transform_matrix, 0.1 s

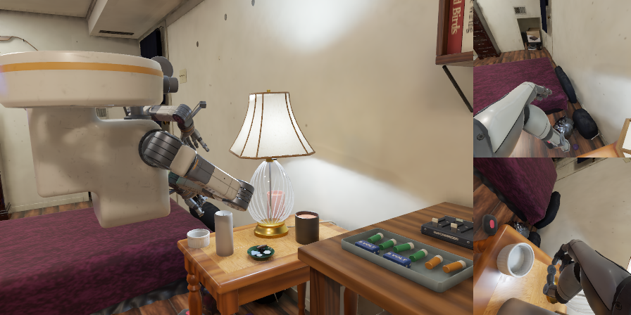R 287 125 677, 51 -18 -84, 34 94 0, 10, tips 17 28 107, 18 63 108, 6 44 67, -10 42 60, -21 40 54. L 372 300 914, 56 2 -83, 3 -100 -1, 96, tips 15 12 123, 21 -106 124, 4 -106 125, -13 -107 122, -28 -104 102. Camera -191 -1001 1086, 49 86 -15, 87 -50 -3
right matrix: -0.795 0.336 0.505 0.287 0.286 0.942 -0.176 0.125 -0.535 0.004 -0.845 0.677; gripper: 0.010; thumb: 0.017 0.028 0.107; index: 0.018 0.063 0.108; middle: 0.006 0.044 0.067; ring: -0.010 0.042 0.060; little: -0.021 0.040 0.054
left matrix: 0.831 0.027 0.556 0.372 0.018 -1.000 0.022 0.300 0.556 -0.008 -0.831 0.914; gripper: 0.096; thumb: 0.015 0.012 0.123; index: 0.021 -0.106 0.124; middle: 0.004 -0.106 0.125; ring: -0.013 -0.107 0.122; little: -0.028 -0.104 0.102

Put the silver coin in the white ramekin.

right matrix: -0.795 0.319 0.515 0.284 0.271 0.948 -0.169 0.130 -0.542 0.005 -0.840 0.650; gripper: 0.008; thumb: 0.016 0.029 0.106; index: 0.018 0.060 0.107
left matrix: 0.831 0.027 0.556 0.372 0.018 -1.000 0.022 0.300 0.557 -0.008 -0.831 0.914
